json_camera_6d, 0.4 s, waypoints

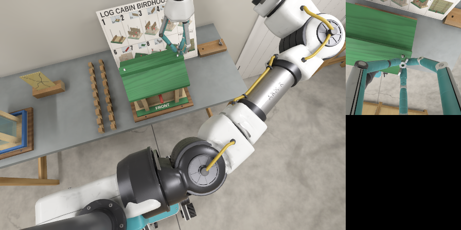R 22 -237 650, 3 37 93, 100 -1 -3, 11, tips 0 -12 199, 9 6 199, -11 6 199. Base. Camera 792, -3 -36 -93
{"arm": {"position": [0.022, -0.237, 0.650], "rotation": [0.003, -0.929, 0.370, 1.000, -0.009, -0.030], "gripper": 0.011, "thumb": [0.000, -0.012, 0.199], "index": [0.009, 0.006, 0.199], "middle": [-0.011, 0.006, 0.199]}, "base": [0.000, 0.000, 0.000]}

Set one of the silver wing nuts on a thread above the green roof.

{"arm": {"position": [0.018, -0.241, 0.657], "rotation": [0.003, -0.933, 0.361, 0.999, -0.010, -0.033], "gripper": 0.000, "thumb": [0.000, -0.003, 0.196], "index": [0.000, 0.000, 0.195], "middle": [-0.001, -0.003, 0.194]}, "base": [0.000, 0.000, 0.000]}
